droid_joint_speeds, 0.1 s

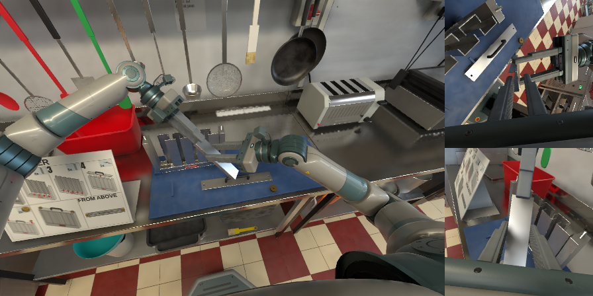R joints 22 43 -35 136 -129 51 4, 523 -63 237, 49 77 -41, 84 -54 0, 41. L joints 74 27 -70 92 115 -80 28, 550 -19 285, -38 -60 -70, -38 -59 71, 20. Torso joints 873. Base. Head -12 49. Camera 133 -17 710, 64 -13 -75, -20 -98 0

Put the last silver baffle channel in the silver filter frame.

[0.00, 0.00, 0.00, 0.00, 0.00, 0.00, 0.00, 0.99, -0.01, -0.01, 0.00, -0.01, -0.01, 0.00, -0.01, 0.84, 0.000, 0.000, 0.000, 0.00, 0.00, 0.00]
